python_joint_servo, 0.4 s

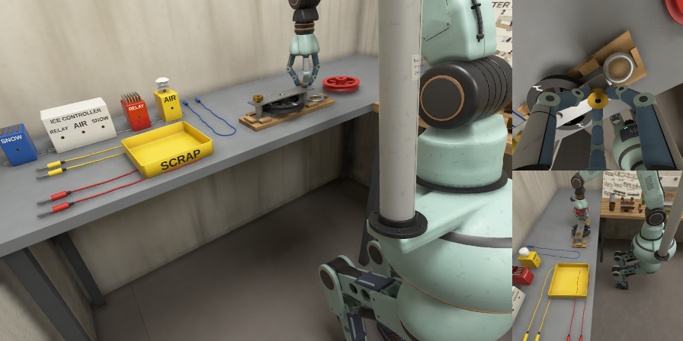R joints -2 14 99 -1 56 147, 466 18 890, -1 0 -100, -82 -57 0, 26, tips 0 -21 146, 19 11 146, -18 10 146. Torso joints 135. Base. Camera -373 559 1180, 78 -32 -53, -42 -90 -8
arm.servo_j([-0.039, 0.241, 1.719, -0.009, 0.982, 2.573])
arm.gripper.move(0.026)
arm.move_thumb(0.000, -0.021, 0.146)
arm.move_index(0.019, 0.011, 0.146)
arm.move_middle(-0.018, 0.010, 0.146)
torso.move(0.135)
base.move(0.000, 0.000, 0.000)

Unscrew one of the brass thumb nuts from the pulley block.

arm.servo_j([-0.037, 0.240, 1.717, -0.005, 0.986, 1.678])
arm.gripper.move(0.010)
arm.move_thumb(0.000, 0.000, 0.134)
arm.move_index(-0.007, -0.005, 0.128)
arm.move_middle(0.010, -0.005, 0.128)
